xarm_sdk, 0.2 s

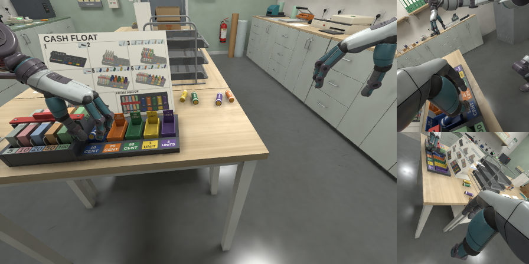R 670 -461 174, 0 0 -100, 62 78 0, 88, tips 21 3 153, 30 112 154, 6 112 155. L 657 231 80, -14 -9 -99, 0 100 -9, 26, tips 21 -35 153, 30 -81 155, 6 -81 155. Base. Head -7 39. Camera 266 -10 371, 78 -9 -62, -12 -99 0
right.set_servo_cartesian([670.1, -460.6, 173.6, -179.8, 0.2, 141.6])
right.set_gripper_position(631)
right.move_thumb(21.3, 3.3, 153.5)
right.move_index(30.0, 112.3, 154.3)
right.move_middle(5.7, 112.0, 154.5)
left.set_servo_cartesian([657.0, 231.4, 80.2, -174.8, -7.9, 179.3])
left.set_gripper_position(183)
left.move_thumb(21.2, -34.9, 153.2)
left.move_index(30.3, -81.1, 154.9)
left.move_middle(5.7, -80.8, 154.5)
base.move(0.0, 0.0, 0.0)
head.move(-6.9, 38.6)

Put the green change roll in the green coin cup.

right.set_gripper_position(633)
right.move_thumb(21.3, 3.6, 153.5)
right.move_index(30.0, 112.5, 154.3)
right.move_middle(5.7, 111.8, 154.5)
left.set_servo_cartesian([660.0, 225.8, 78.4, -172.2, -0.7, 179.9])
left.set_gripper_position(185)
left.move_thumb(21.4, -34.4, 153.2)
left.move_index(30.3, -80.8, 154.9)
left.move_middle(5.7, -81.4, 154.6)
base.move(0.2, 0.1, 0.0)
